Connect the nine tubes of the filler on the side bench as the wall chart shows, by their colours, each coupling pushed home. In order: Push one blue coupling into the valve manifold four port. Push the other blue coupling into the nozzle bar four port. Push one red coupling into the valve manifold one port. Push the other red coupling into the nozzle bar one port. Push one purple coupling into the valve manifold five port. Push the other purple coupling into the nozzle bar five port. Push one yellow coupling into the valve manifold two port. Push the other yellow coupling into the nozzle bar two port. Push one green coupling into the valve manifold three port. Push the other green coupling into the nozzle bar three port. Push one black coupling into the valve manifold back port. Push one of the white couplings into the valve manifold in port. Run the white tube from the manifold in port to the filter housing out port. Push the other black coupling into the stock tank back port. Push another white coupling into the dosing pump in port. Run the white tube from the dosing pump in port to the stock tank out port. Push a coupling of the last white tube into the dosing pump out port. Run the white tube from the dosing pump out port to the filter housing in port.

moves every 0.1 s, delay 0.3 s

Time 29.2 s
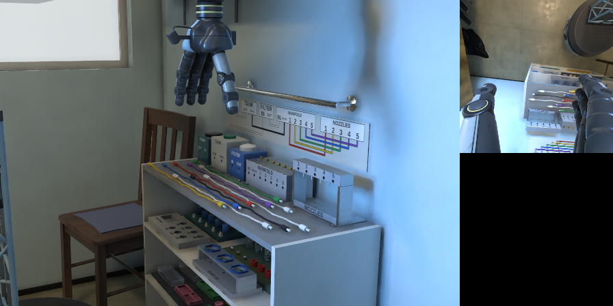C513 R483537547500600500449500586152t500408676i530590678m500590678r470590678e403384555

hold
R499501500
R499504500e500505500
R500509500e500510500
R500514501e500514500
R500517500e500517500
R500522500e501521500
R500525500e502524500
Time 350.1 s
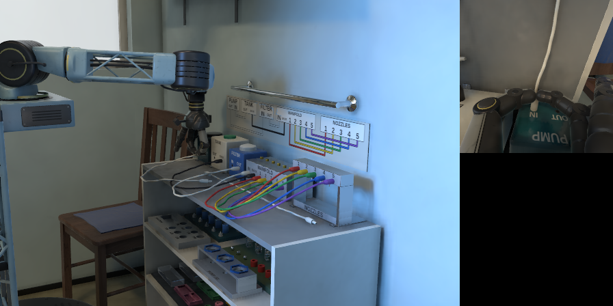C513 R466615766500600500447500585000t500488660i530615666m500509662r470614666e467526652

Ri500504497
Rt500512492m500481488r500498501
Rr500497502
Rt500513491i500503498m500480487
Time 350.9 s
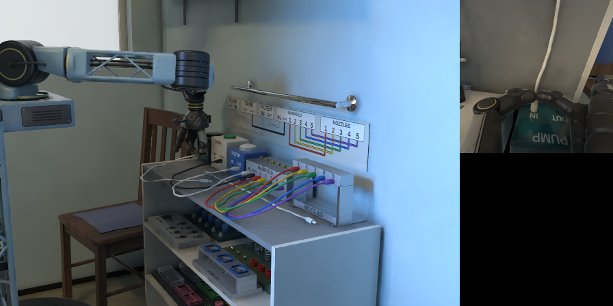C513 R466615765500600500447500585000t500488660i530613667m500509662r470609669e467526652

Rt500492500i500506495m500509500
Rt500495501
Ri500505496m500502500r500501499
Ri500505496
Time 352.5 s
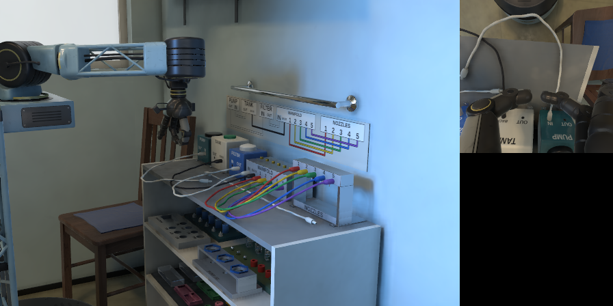C513 R450600741500600500455500589014t500480658i530623659m500518660r470625657e464516628

R520517450500510501500e477508450
R518527453500506500500e478512457
R513529463500503500500e482514468
R507524476
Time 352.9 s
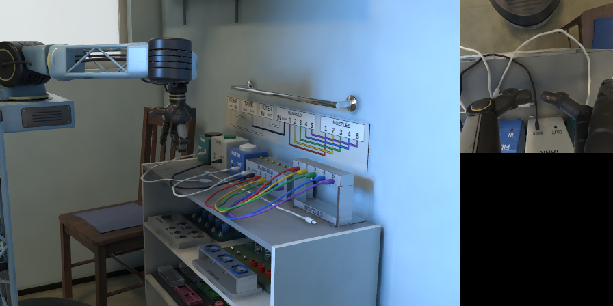C513 R453602718500600502469498595014t500480658i530623659m500518660r470625657e455517602

R502518488
R501508496
R500502499499500500500
hold
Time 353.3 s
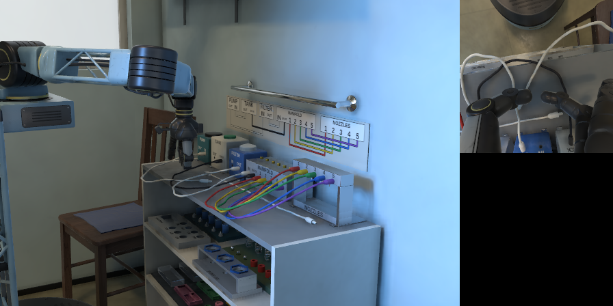C513 R458614701499600502475497597014t500480658i530623659m500518660r470625657e447523587

hold
R502500505
R504501511e506505510
R507503516e509506516
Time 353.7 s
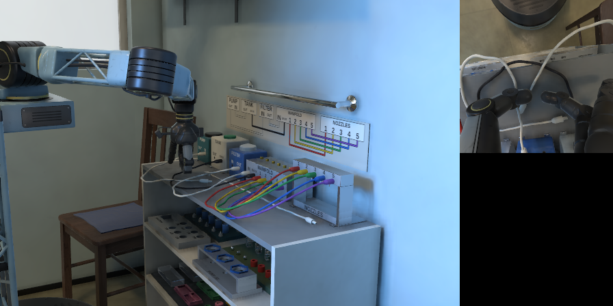C513 R459616700499600502475498597014t500480658i530623659m500518660r470625657e447523587

R509505516500499499500e509505516
R511510514e508507516
R512513509500500500500e506507512
R511509497e499505498
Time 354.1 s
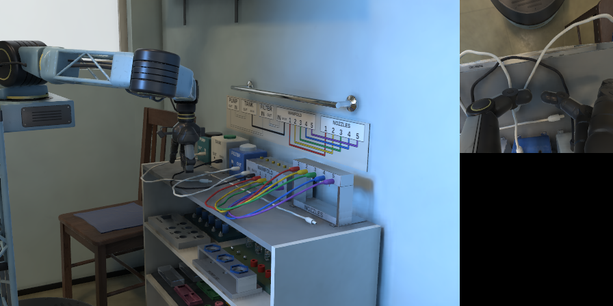C513 R461616704499600502475498597014t500480658i530623659m500518660r470625657e449525591

R509503485e493501488
R507501479e489499480
R506502480e489501481
R505504485e492500486
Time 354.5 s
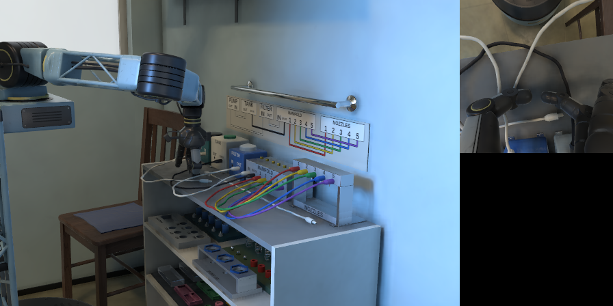C513 R465621707499600501474499597014t500480658i530623659m500518660r470625657e452527595

R502507490e496501494
R501508495e498502497
R500507498e499505499
R500504500t500499500
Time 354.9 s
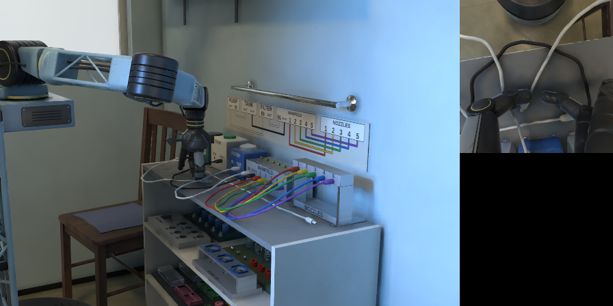C513 R468622699499600502474498597014t500481658i530623659m500518660r470625657e447527588

hold
R500502500t500499502i500502498m500499501
Rt500503502m500496501
Rm500495500
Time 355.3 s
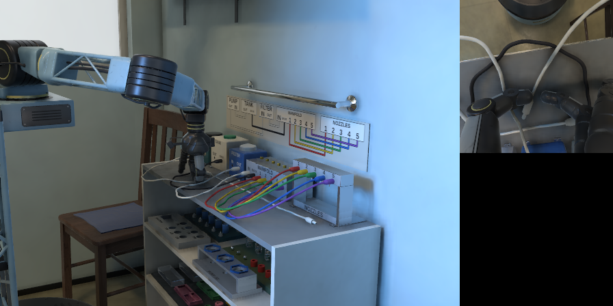C513 R468624698499600502474498597013t500482656i530623659m500518660r470625657e447528587

Rm500494500
Rt500502502m500494500
Rt500502502m500495500
Rm500494500
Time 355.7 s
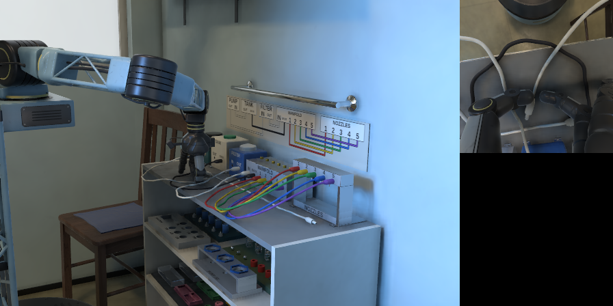C513 R468624698499600501474498597007t500485656i530622660m500515660r470625657e447528587

Rt500502502m500494500
R499501501t500502501m500494499
R499496503t500501499m500494496r500499501
R498490506t500509495i500499500m500482488r500495504
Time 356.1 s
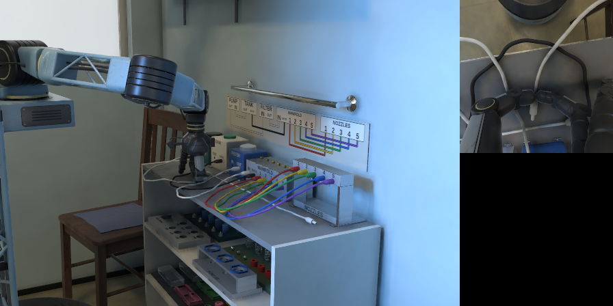C513 R468624698500600502474498597000t500487657i530622660m500509661r470625657e447528587

R497484511t500515490i500496503m500473478r500493506
R495482516t500517488i500493505m500470475r500493506
R495487516t500517489i500495504m500471476r500492506
R497493513i500497502r500492506
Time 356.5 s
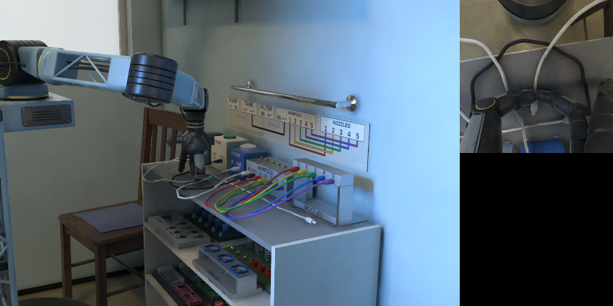C513 R468622699500600502474498597000t500488657i530620661m500507661r470623658e447527588

R498497507i500499501r500492506
Rr500492505
Ri500497502r500492505
Ri500498501r500494504
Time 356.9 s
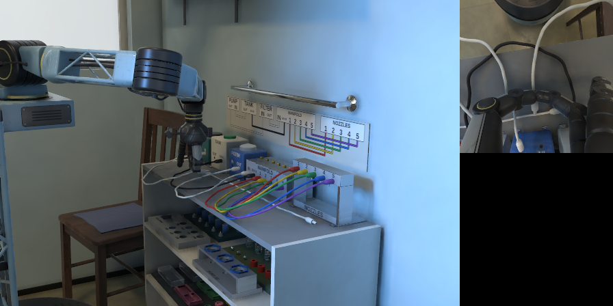C513 R466617705500600501474499597000t500490656i530610669m500505661r470614666e450524593

R500498500r500494503e500501501
R501487503i500498501r500496502e501496502
R501474507499499500500i500496502e504488505
R499462515499496500500i500496502r500497501
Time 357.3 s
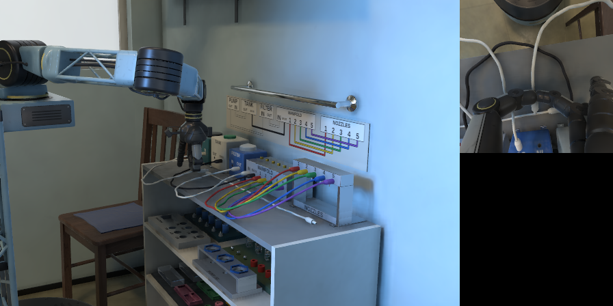C513 R466616706499600501474498597000t500490656i530607671m500505661r470605672e451524593

R496458525499494500500i500496502
R493470538499491500500i500496502r500497501e516483535
R490487549500487500500i500496502r500496501e519497546
R489500554500486500500i500496502r500497501e520504553
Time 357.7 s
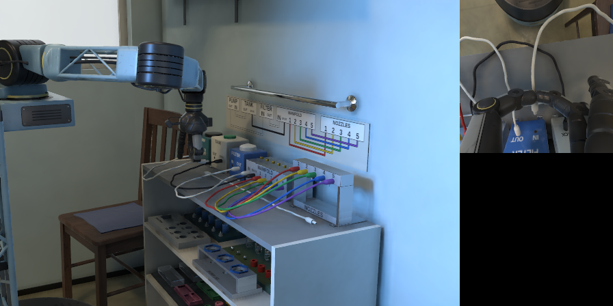C513 R466606709500600501472499596000t500490656i530603672m500505661r470600674e452518596

R492508552500487500500i500497501e517507552
R500526539500491500500i500497501e513517540
R508541524500495500500i500497501e508526526
R513536514
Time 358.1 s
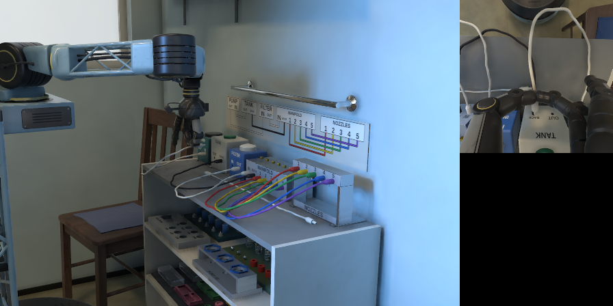C513 R463598728500600500456500590000t500490656i530599675m500505661r470595676e460515614

R513525509i500498501
R509511504
R504504500
hold
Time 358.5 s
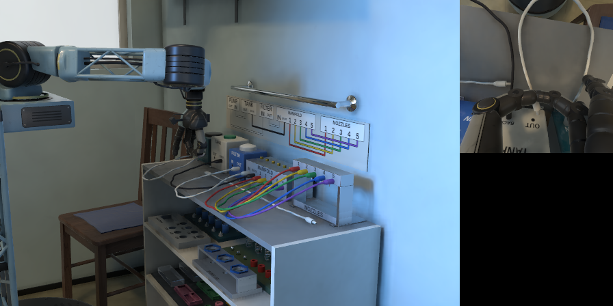C513 R466612741499600499448500585000t500490656i530596676m500505661r470595676e464523628

hold
hold
hold
hold
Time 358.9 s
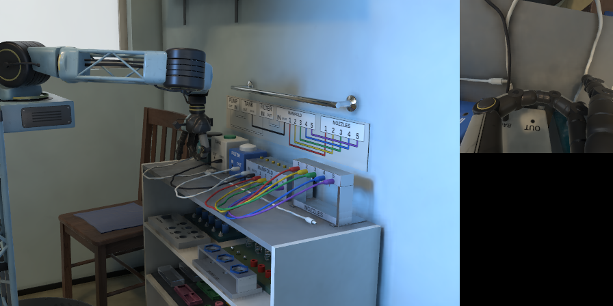C513 R468614742499600500447500585000t500490656i530594677m500505661r470596675e464524629

hold
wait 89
R497489497
R491478494500501500500
R479477485501504500500e496490483
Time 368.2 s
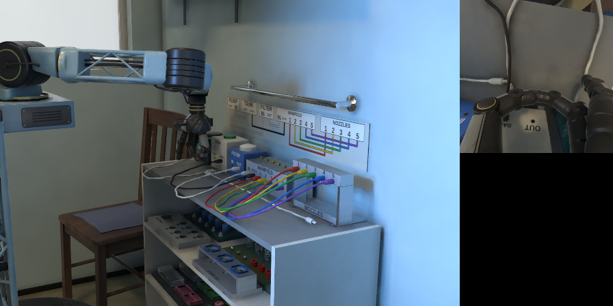C513 R468615742500600500447500585000t500490656i530594677m500505661r470596675e464524629

R470485479501506500500
R479493484e496484486
R492498495e499476500
Rt500508496i500498501m500486489r500498501e500472507
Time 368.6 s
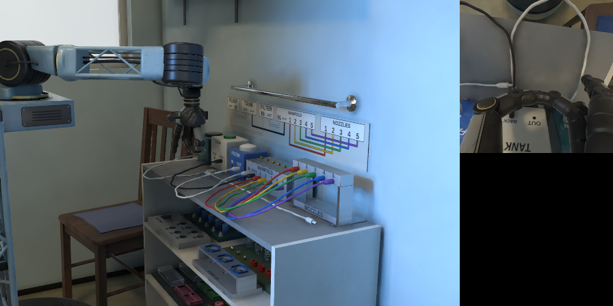C513 R461607738500600501451499587000t500490656i530594677m500505661r470595676e463520625

Rt500505497i500493503m500489491r500491503e499470507
Rt500504497i500491503m500492492r500491503e498470507
Ri500491503m500491492r500491503e498472507
Rt500500499i500491503m500497496r500492503e498473508
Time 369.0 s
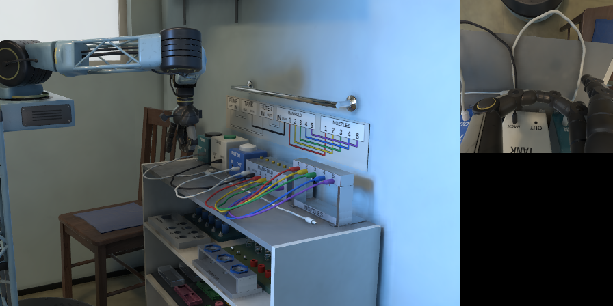C513 R458606735500600501453499588000t500489656i530593677m500506661r470594676e462511622

Rt500497501i500501500m500500499r500501500e497473509
Rt500497501i500513495m500500499r500513496e496473509
Ri500520492r500519492e496474510
Ri500518491r500518492e495473511
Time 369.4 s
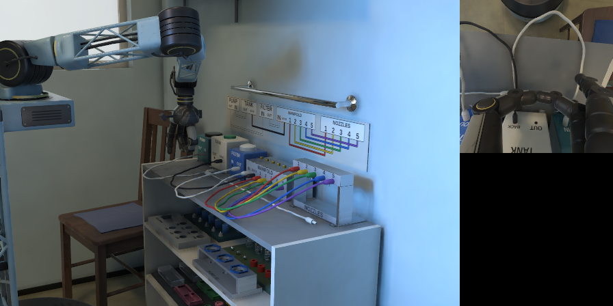C513 R458606735500600501453499588000t500489655i530582681m500508660r470583680e462499626

Rt500506497i500514493m500489493r500514493e495475511
Rt500512492i500506496m500479484r500506497e494476511
Rt500514491i500495503m500478482r500496502e494476512
Rt500509494i500492505m500484488r500492505e493476513
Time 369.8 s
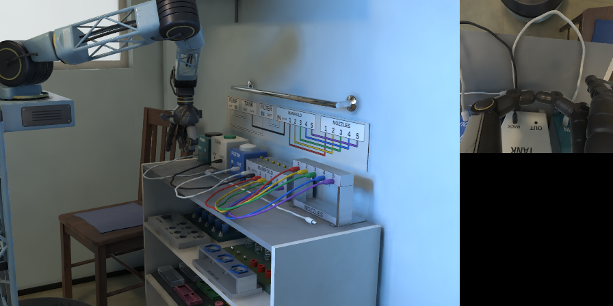C513 R458606735500600501453499588000t500487656i530602673m500508659r470603672e460487631

Rt500505497i500491504m500490493r500492505e493477513
Rt500501499i500491504m500495497r500491504e493478514
Rt500497501i500491504m500501500r500491504e493479514
Rt500495502i500493503m500504502r500498501e492480514
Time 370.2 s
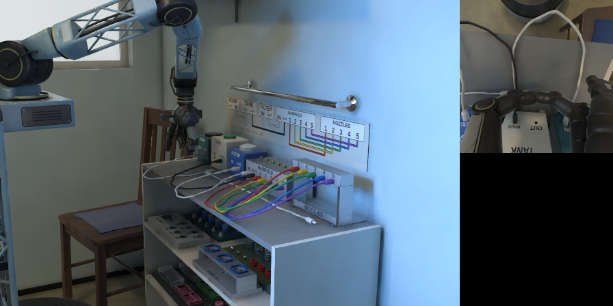C513 R458606735500600501453499588000t500489654i530601674m500506657r470601674e457476636

R499500500i500504498r500504498e492480515
Rt500500499i500513494m500498498r500510494e492481515
Rt500510495i500514493m500485490r500511494e491482515
Rt500498502i500528481m500503502r500527482e491483515
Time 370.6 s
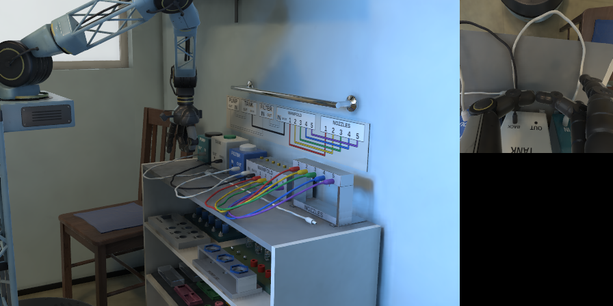C513 R458606735500600501453499588000t500485655i530591678m500508659r470594677e454467642

Rt500498503m500505504e491483515
Ri500516488m500505504e491484515
R500500500t500500501m500501501e491485516
Rt500502500e491486516
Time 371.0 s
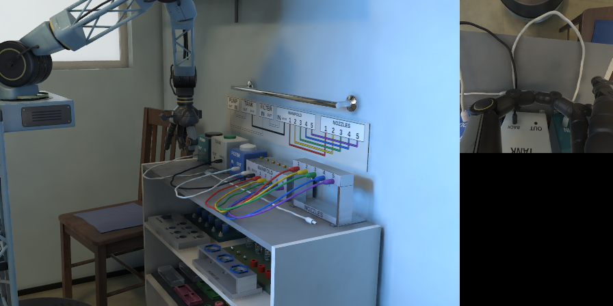C513 R458606735500600501453499588000t500486656i530615665m500507658r470616664e450459649

Rt500503500m500499500e491487515
Rm500498500e491487515
Rt500503501m500501500e491488515
Rt500503501m500501500e490489515
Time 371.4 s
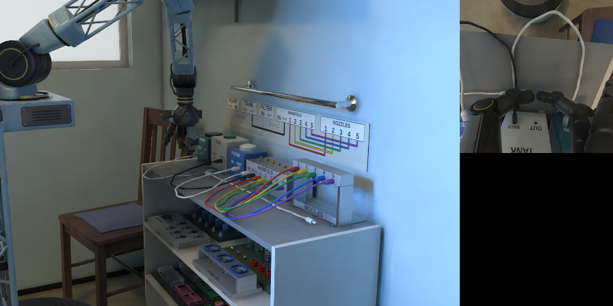C513 R458606735500600501453499588001t500485657i530625657m500510660r470624658e447452656

Rt500500499m500497498e490490515
Rt500507495i500497503m500484491r500498502e491490514
Rt500513490i500493506m500475482r500494505e492491514
Rt500514490i500492507m500475482r500490508e491491514
